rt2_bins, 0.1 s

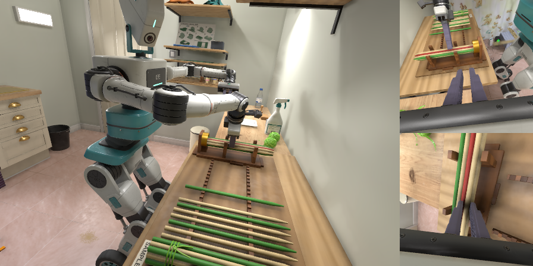R 513 18 101, 3 50 -87, 0 -87 -50, 17. L 441 282 217, -2 -82 -58, -100 2 0, 16. Base. Camera 495 -810 467, -16 91 -38, 98 20 8

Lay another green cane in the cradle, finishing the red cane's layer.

0 127 125 133 128 129 129 221 128 128 128 128 128 128 223 128 128 128
